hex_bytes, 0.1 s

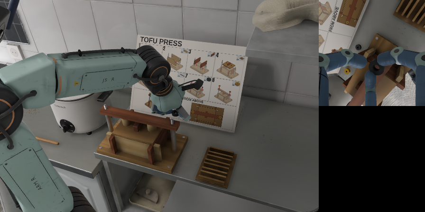R 2 591 706, 22 89 39, -39 45 -80, 21, tips 0 -17 130, 18 7 131, -18 8 131. Base. Camera 774, -5 63 78, 100 9 0

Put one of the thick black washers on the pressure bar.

7D98247EB8147FE802F41800800800800800800800800800800800800
